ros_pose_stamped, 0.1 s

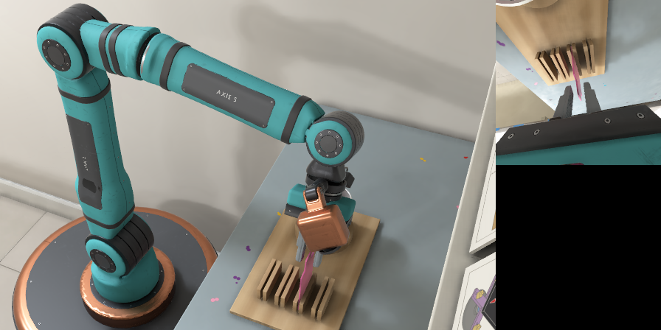R 614 101 1001, 18 -39 -90, 91 42 0, 22. Camera 1081 -457 1869, -56 49 -67, 66 75 0
pose: {position: {x: 0.6144, y: 0.1012, z: 1.0005}, orientation: {x: 0.524, y: 0.823, z: -0.116, w: 0.185}}
gripper: {position: 0.0215}

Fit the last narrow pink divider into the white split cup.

pose: {position: {x: 0.6145, y: 0.1014, z: 0.9972}, orientation: {x: 0.524, y: 0.823, z: -0.116, w: 0.185}}
